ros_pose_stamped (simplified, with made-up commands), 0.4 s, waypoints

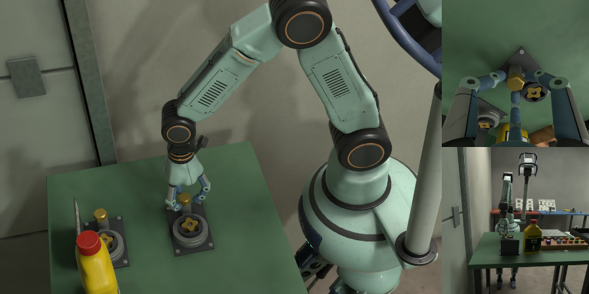R 373 -69 68, 0 0 -100, -24 97 0, 39, tips 0 -28 147, 24 14 147, -23 14 147. Base. Camera 507 820 1172, -17 -67 -72, -97 25 -1
pose: {position: {x: 0.3732, y: -0.0695, z: 0.0685}, orientation: {x: -0.123, y: 0.992, z: -0.002, w: 0.002}}
gripper: {position: 0.0391}
thumb: {thumb_x: 0.0000, thumb_y: -0.0280, thumb_z: 0.1472}
index: {index_x: 0.0238, index_y: 0.0142, index_z: 0.1466}
middle: {middle_x: -0.0234, middle_y: 0.0135, middle_z: 0.1470}
base: {forward: 0.0000, left: 0.0000, turn_left: 0.000}

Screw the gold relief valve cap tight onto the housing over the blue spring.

pose: {position: {x: 0.3731, y: -0.0693, z: 0.0684}, orientation: {x: -0.251, y: 0.968, z: -0.003, w: 0.001}}
gripper: {position: 0.0269}
thumb: {thumb_x: 0.0000, thumb_y: -0.0200, thumb_z: 0.1462}
index: {index_x: 0.0198, index_y: 0.0112, index_z: 0.1466}
middle: {middle_x: -0.0184, middle_y: 0.0105, middle_z: 0.1470}
base: {forward: 0.0001, left: 0.0000, turn_left: 0.000}
